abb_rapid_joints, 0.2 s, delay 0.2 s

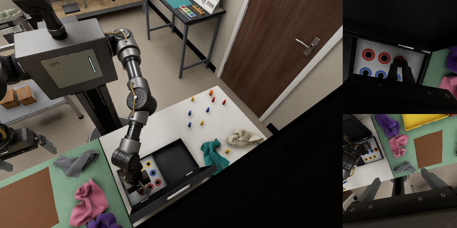R joints 143 8 -132 79 -74 57 148, 547 -175 1303, 0 0 -100, 0 -100 0, 110. L joints 87 -3 -115 46 -61 2 148, 692 75 892, 26 2 -97, 7 -100 0, 13. Torso joints 789. Base. Camera 880 98 1835, -47 28 -84, 45 89 5
T_ROB_R: MoveAbsJ [143.1,8.4,-132.1,78.7,-73.6,57.0,148.2], vmax, fine, tool0;
T_ROB_R: g_MoveTo 110.0;
T_ROB_L: MoveAbsJ [86.8,-3.3,-115.3,46.1,-61.0,2.1,148.2], vmax, fine, tool0;
T_ROB_L: g_MoveTo 13.1;
Set_torso [788.9];
Set_base [0.0,0.0,0.0];

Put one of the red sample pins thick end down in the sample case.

T_ROB_R: MoveAbsJ [143.0,8.3,-132.3,78.4,-73.6,57.1,148.0], vmax, fine, tool0;
T_ROB_L: MoveAbsJ [86.0,-3.6,-115.5,45.1,-60.6,2.1,147.7], vmax, fine, tool0;
T_ROB_L: g_MoveTo 9.6;
